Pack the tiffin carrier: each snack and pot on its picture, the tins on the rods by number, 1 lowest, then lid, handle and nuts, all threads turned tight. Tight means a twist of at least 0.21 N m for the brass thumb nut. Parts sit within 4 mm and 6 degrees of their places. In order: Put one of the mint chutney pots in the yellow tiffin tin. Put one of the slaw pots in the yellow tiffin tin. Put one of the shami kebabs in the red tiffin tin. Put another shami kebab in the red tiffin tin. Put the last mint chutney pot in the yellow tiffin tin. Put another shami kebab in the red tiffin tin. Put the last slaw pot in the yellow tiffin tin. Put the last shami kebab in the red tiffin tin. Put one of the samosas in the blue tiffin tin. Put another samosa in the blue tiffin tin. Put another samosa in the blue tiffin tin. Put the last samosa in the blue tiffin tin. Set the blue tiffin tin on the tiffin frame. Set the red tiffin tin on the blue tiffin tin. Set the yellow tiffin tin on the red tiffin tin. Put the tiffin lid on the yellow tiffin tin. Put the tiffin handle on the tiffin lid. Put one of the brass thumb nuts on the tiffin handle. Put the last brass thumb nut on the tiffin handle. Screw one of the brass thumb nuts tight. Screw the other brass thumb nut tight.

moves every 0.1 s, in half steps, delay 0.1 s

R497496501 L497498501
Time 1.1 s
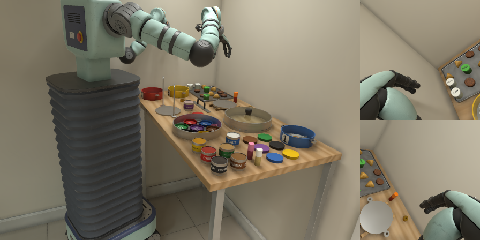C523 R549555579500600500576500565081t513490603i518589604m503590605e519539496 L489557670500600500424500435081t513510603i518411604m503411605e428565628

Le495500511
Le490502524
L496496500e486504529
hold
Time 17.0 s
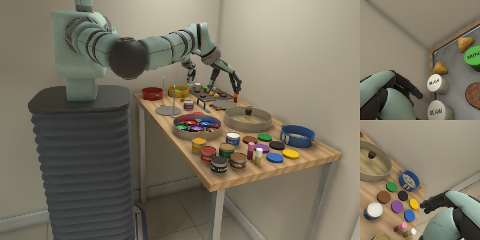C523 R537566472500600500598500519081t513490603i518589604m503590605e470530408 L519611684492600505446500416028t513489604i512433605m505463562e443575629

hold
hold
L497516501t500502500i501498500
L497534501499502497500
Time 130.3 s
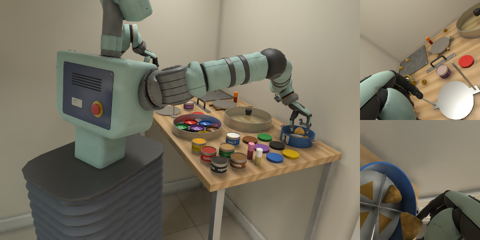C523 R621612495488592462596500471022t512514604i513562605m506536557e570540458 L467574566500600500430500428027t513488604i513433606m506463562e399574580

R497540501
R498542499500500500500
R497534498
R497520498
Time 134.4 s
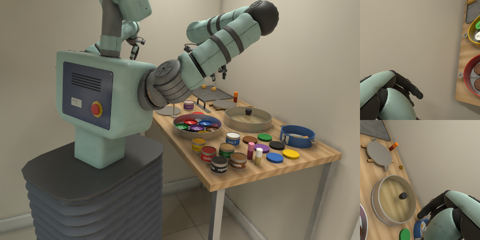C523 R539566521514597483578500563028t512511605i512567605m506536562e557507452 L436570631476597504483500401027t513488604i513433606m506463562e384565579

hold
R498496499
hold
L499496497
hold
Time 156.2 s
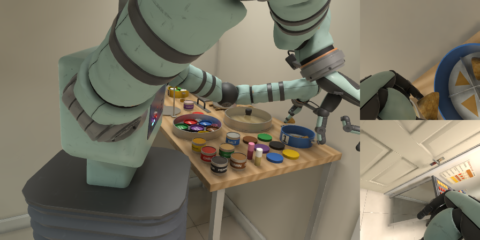C523 R569551351492598480593500463028t512511605i512567605m506536562e512489306 L615607512464591520450500413022t512486605i512438606m506463557e545577496

L494518487501486498500
L494510494501494498500
L494500499500498500500
L496496500
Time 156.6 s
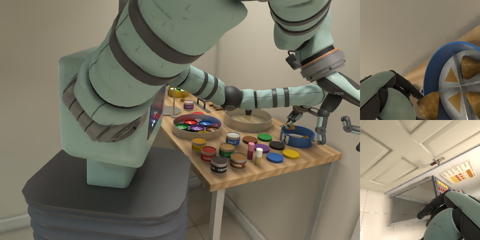C523 R569551351492598480593500463028t512511605i512567605m506536562e512489306 L614612509463591516461500408022t512486605i512438606m506463557e547578491

hold
L498498499
L500512500500496500500
L499528502500494500500
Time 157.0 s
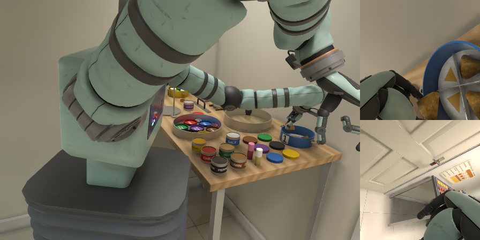C523 R568551351492598480593500463028t512511605i512567605m506536562e512489306 L614612509462591515462500407022t512486605i512438606m506463557e547578491

L497538501
L498542499501498498500
L498532499
L496520500
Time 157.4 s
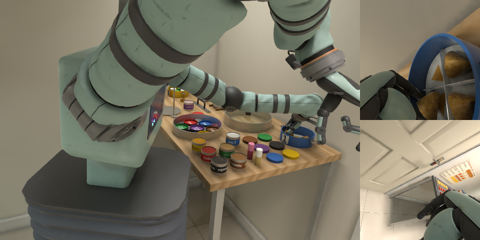C523 R569551351492598480593500463028t512511605i512567605m506536562e512489306 L614621509462591515465501406022t512486605i512438606m506463557e548578489

L497508498498500499500
hold
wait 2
L496496500t500498500i501502500
Lt499500500i500501500
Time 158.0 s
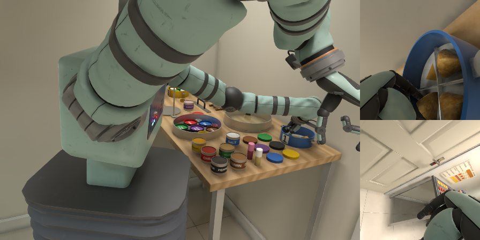C523 R568551351492598480593500463028t512511605i512567605m506536562e512489306 L615624509462591514465500406022t512486605i512438606m506463557e548578489

Lt500501500i500499500
Lt500502500i500498500
Lt500502500i500497500
Lt500503500i500497500
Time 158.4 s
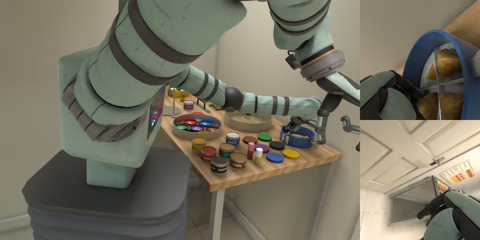C523 R568551351492598480593500463028t512511605i512567605m506536562e512489306 L614624509462591514465500406024t512487605i512437606m506463557e548579489

Li500496500
hold
Lm500500501
Lt501500500m500500503
L498486499m500500504
L498470499m500500504
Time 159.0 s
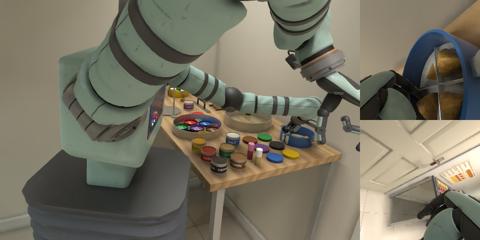C523 R568551351492598480593500463028t512511605i512567605m506536562e512489306 L614624509462591514465500406029t512490605i513432606m506463558e548579489

L497446498500502500500t500499500e504488509
L497420498500504500500
L502408497500512500500
L508412491500526500500
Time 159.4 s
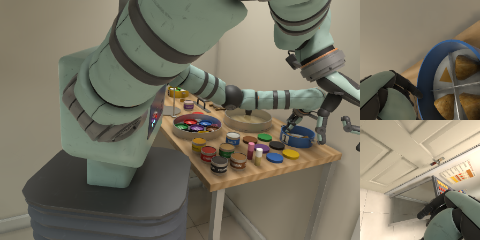C523 R569551351492598480593500463028t512511605i512567605m506536562e512489306 L615613509463592515463500407029t513489605i513432606m506464562e548577491

L512416489502534501500
L512416489502536501500
L512416489500536500500e506468520
L512414489500538500500e508460524
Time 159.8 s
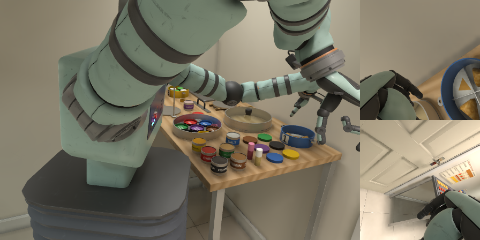C523 R568551351492598480593500463028t512511605i512567605m506536562e512489306 L617596508466591522446500416029t512489605i513432606m506463562e548574494

L512416489500536500500
L512420489500534500500
L509434489500528500500
L506454494500520500500
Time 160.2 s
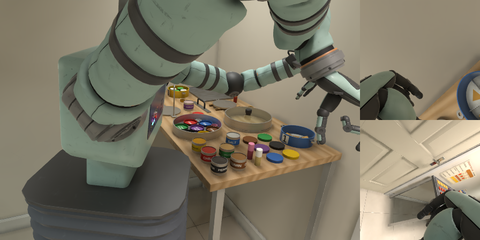C523 R568551351492598480593500463028t512511605i512567605m506536562e512489306 L622576505475591532422500437029t512489605i513432606m506463562e550566498

L502472497498512499500
hold
L497496501500500500500
hold
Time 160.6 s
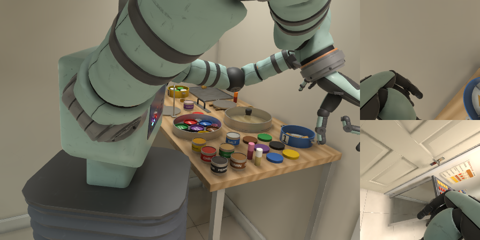C523 R569551351492598480593500463028t512511605i512567605m506536562e512489306 L623570505478592534416500445029t512489605i513432606m506463562e550563500

L497496498
hold
hold
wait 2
B498504501
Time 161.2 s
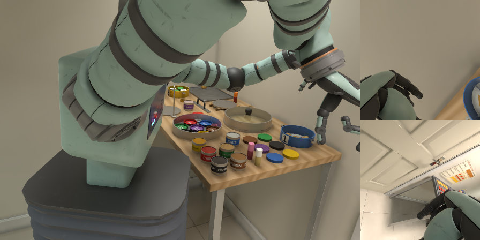C523 R568551351492598480593500463028t512511605i512567605m506536562e512489306 L623570505478591534416500445029t512489605i513432606m506463562e550562499

B495511502
B491519503
B487527505
B483534507
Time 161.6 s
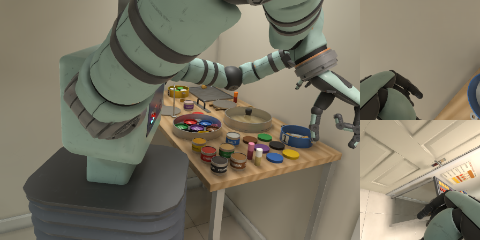C523 R567552357492598481593501463028t512511605i512567605m506536562e511489311 L620570511478591534417500445029t512489605i513432606m506463562e548563505

B480540508
B477546509
B474551510
B473555511
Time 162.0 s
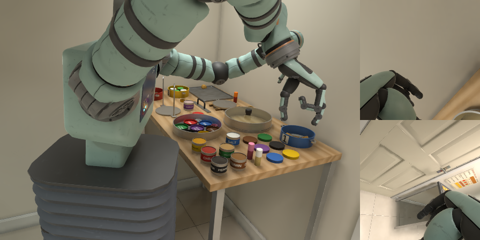C523 R561552380492598480594501466028t512511605i512567605m506536562e506489331 L610570535477591533418500443029t512489605i513432606m506463562e539563525

B471558512
B470560512
B469562512
B470561512
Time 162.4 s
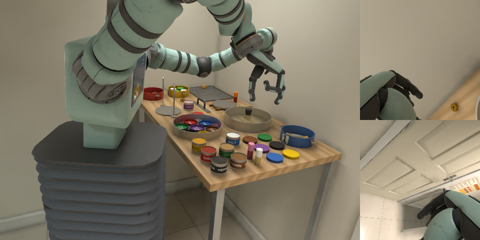C523 R552551411493598480595500469028t512511605i512567605m506536562e499489359 L595570568476591532420500440029t512489605i513432606m506463562e525563554

B470560512
B471558511
B473554511
B475550510
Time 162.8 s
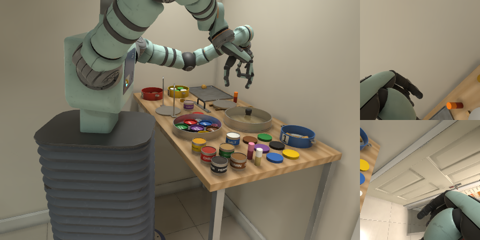C523 R541551443494598479596500472028t512511605i512567605m506536562e491489388 L579570601474592531423500437029t512489605i513432606m506463562e509563585

B477546509
B480540508
B484533507
B488527505
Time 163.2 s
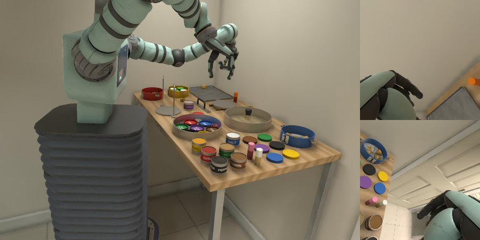C523 R533551465494598479597500475028t512511605i512567605m506536562e483489410 L566570625474592530424500435029t512489605i513432606m506463562e496562607

B491519503
B494511502
hold
hold
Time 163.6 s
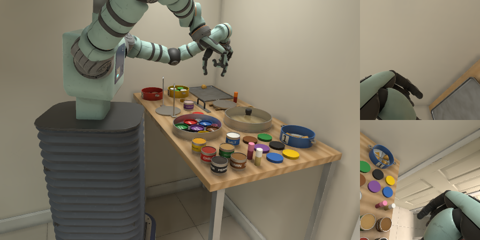C523 R530551473494598479597500476028t512511605i512567605m506536562e480489420 L562570633473592530425500434029t512489605i513432606m506463562e491562617

hold
hold
hold
hold
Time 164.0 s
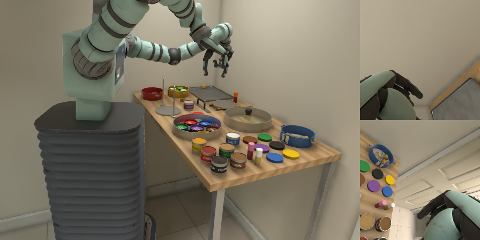C523 R530552472494598480597501476028t512511605i512567605m506536562e480489420 L562570632473591531425500434029t512489605i513432606m506463562e491562617

hold
hold
hold
L494504510500502500500t500496500i500504500
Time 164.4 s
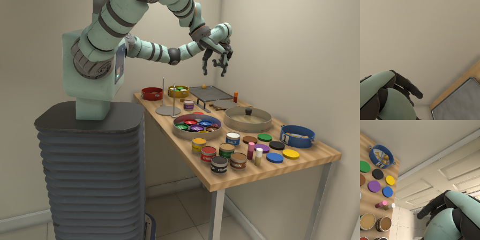C523 R530551473495598479597500476028t512511605i512567605m506536562e480489420 L562570633473591530425500434029t512489605i513432606m506463562e491563617

L488514526500504500500t500491500i500509500
L480528547500506500500t500488500i500512500
L474540564502508501500t500488500i500513500
L471544572502508501500t500496500i500507500
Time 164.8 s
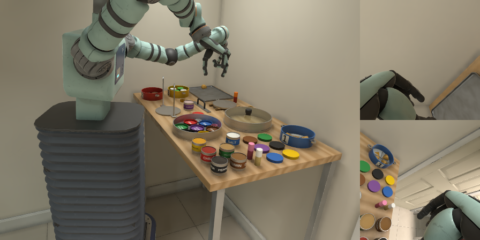C523 R530551473494598479597500476028t512511605i512567605m506536562e480489420 L559575640474591532423500437015t513480605i513442606m506463562e486564622

L471548576500508500500t500496500i500505500
L471548576501510498500t500499499i500504499
L471548576503510499500t500494498i501507498m500500498
L470548578502510501500t500497500i500500499m499500500
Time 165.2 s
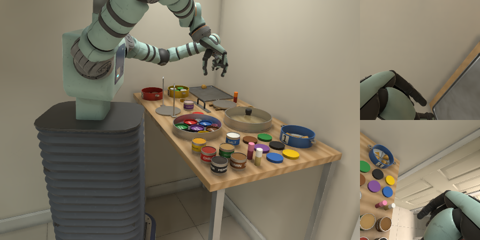C523 R530551473494598479597500476028t512511605i512567605m506536562e480489420 L554585656476591534419500441007t513475605i513448606m506463562e474566632

L469550575500510500500i500498500
L469548575500510500500m500500501
L471548576503510499500
L471548576503510499500
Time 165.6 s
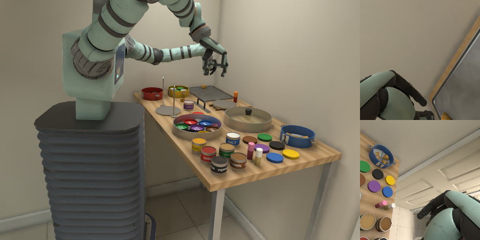C523 R530551473495598479597500476028t512511605i512567605m506536562e480489420 L547599675478590536414500449004t513473605i513449605m505463562e464567638

L472546575500510500500
L472544570501508498500
L475538562503508499500
L481528545503506499500
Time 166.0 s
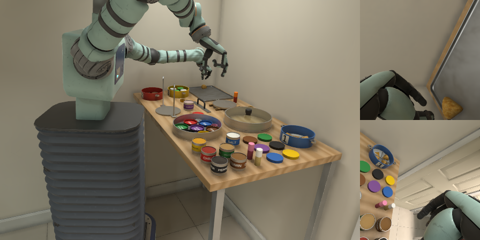C523 R530551473495598479597500476028t512511605i512567605m506536562e480489420 L541610692480590539411500455004t513473605i513449605m505463562e459567640

L488516526501504498500
L494504510500502500500
L497498501
hold
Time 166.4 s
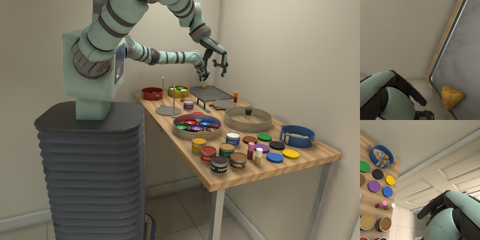C523 R530551473494598479597500476028t512511605i512567605m506536562e480489420 L539614698481590539410500457004t513473605i513449605m505463562e460568640

hold
hold
hold
L498494496
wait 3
L498512499
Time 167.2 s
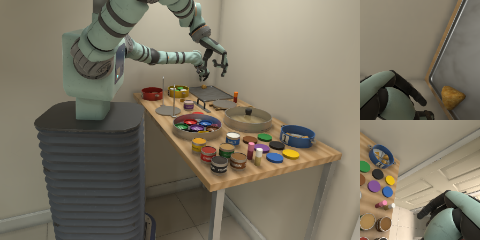C523 R530551473494598479597500476028t512511605i512567605m506536562e480489420 L539613698481590539410500457004t513473605i513449605m505463562e460568640

L498530499
L499532497
L499526494
L501514487
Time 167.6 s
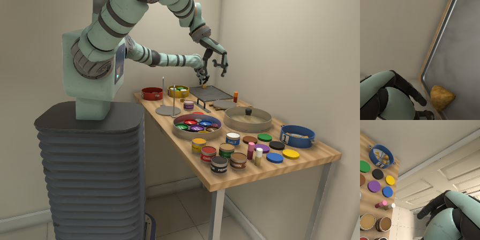C523 R530551473494598479597500476028t512511605i512567605m506536562e480489420 L540620698481590539410500457004t513473605i513449605m505463562e461570639

L506502480
L507496478
L508494476
L508496476
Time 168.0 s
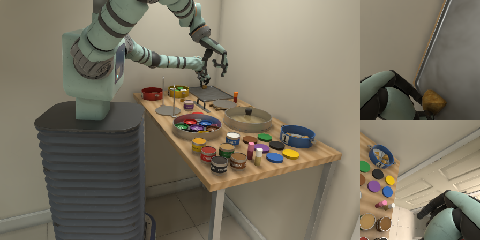C523 R530551473494598479597500476028t512511605i512567605m506536562e480489420 L541622695481590540410500457004t513473605i513449605m505463562e461572638

L508496476
L507496478
L508496476
L508496476
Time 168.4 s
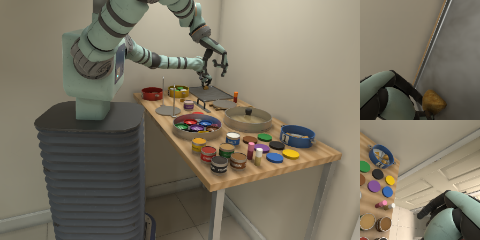C523 R530551473494598479597500476028t512511605i512567605m506536562e480489420 L543622689481590540410500457004t513473605i513449605m505463562e462573637

L508494476
L507494478
L507496478
L508496476e507498497
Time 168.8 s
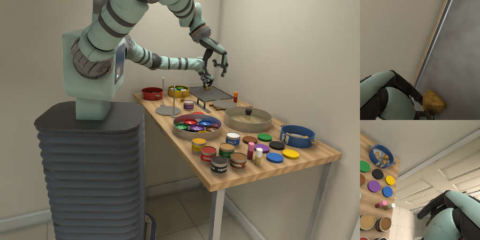C523 R530551473494598479597500476028t512511605i512567605m506536562e480489420 L546621685481590540410500457004t513473605i513448605m505463562e462574636

L508496476
L507496478
L507496478
L508496476
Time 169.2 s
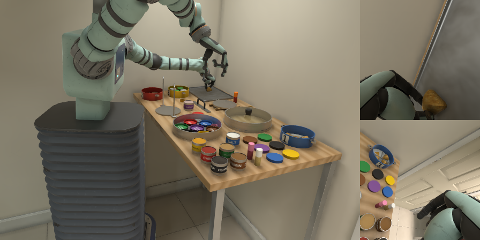C523 R530551473494598479597500476028t512511605i512567605m506536562e480489420 L548621680481590540410500457004t513473605i513448605m505463562e463574636

L508496476
L508496476
L507496478
L507494478
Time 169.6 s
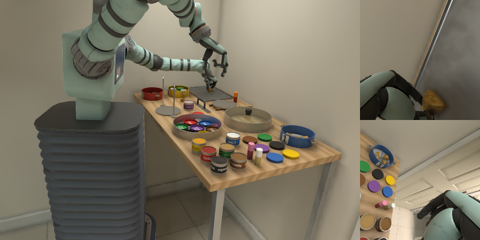C523 R530551473494598479597500476028t512511605i512567605m506536562e480489420 L550622675481590540410500457004t513473605i513448605m505463562e464575635

L506492480
L503478488
L500462496
L498456499
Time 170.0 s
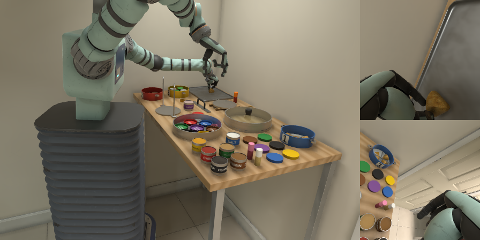C523 R530551473494598479597500476028t512511605i512567605m506536562e480489420 L551619673481590540410500457004t513473605i513448605m505463562e465575634

L497460498
L497474498
hold
hold
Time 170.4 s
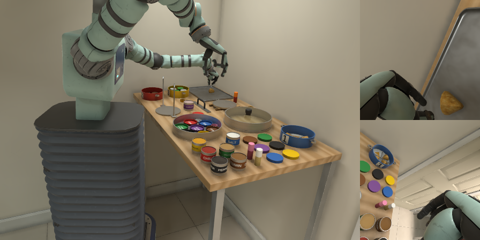C523 R530551473495598479597500476028t512511605i512567605m506536562e480489420 L551613672481590540410500457004t513473605i513448605m505463562e465573635

hold
hold
L498494499500506500500t500503500i499497500
L498490499500514500500t500509500i499492500
L497488498501524498500t500514500i499486500
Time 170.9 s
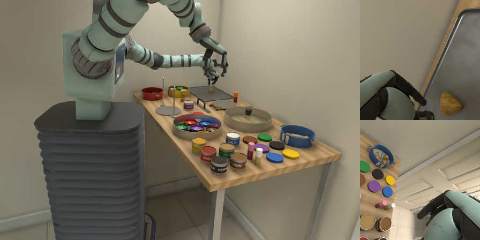C523 R530551473494598479597500476028t512511605i512567605m506536562e480489420 L551612673483590540408500460006t512474605i513447605m505463562e465573636

L498488496499532497500t500516500i500484500
L497488498498534499500
L498488499500536500500
L498492499500538500500
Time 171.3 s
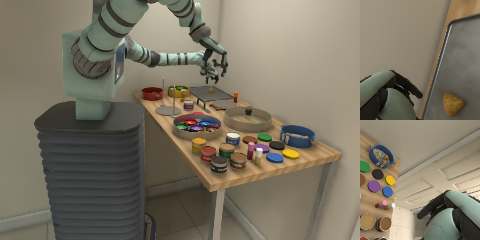C523 R530551473495598479597500476028t512511605i512567605m506536562e480489420 L552611673493590543401500483030t512490605i513431605m505463562e460571639

L498494499498538499500
L498496499497538501500
L498496499497536501500
L498500499498536499500
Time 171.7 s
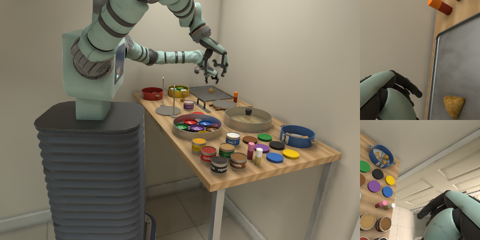C523 R530551473494598479597500476028t512511605i512567605m506536562e480489420 L552610673505591542401500512032t512491605i513430605m505463562e456569641

L498502499500538500500
L498504499499536502500
L498506499500532500500
L498512499500524500500
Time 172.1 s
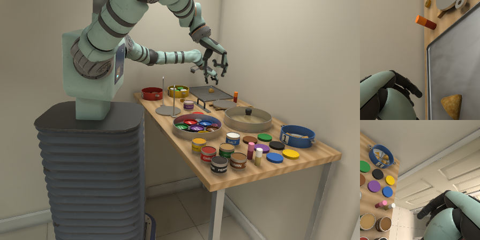C523 R530551473495598479597500476028t512511605i512567605m506536562e480489420 L553612673516591538408500539032t512491605i513430605m505463562e457569641

L497518498500516500500
L497510498500508500500
hold
hold
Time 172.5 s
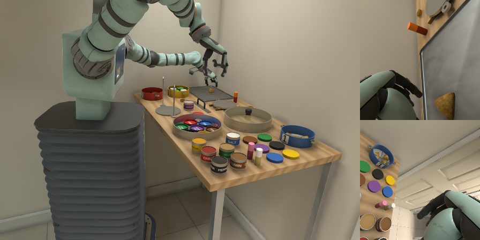C523 R530551473494598479597500476028t512511605i512567605m506536562e480489420 L553615673520591536412500548032t512491605i513430605m505463562e459571639

L498506496
L497518498
L497526498
L497530498
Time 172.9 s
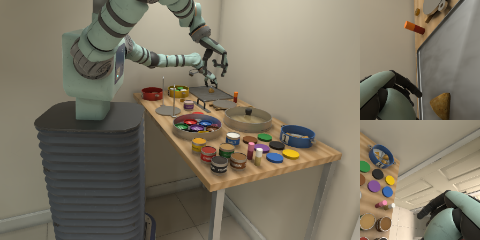C523 R530551473495598479597500476028t512511605i512567605m506536562e480489420 L553619673520591536412500548032t512491605i513430605m505463562e460572639

L497524498500498500500
L498512496
L498504496
hold
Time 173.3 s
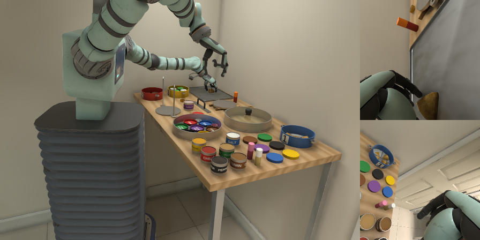C523 R530551473494598479597500476028t512511605i512567605m506536562e480489420 L553624673519591536412500547032t512491605i513430605m505463562e460574637

hold
L498496499
Lt501496500i500503500
Lt501494500i500505500
Li500505500
Lt500495500i500505500
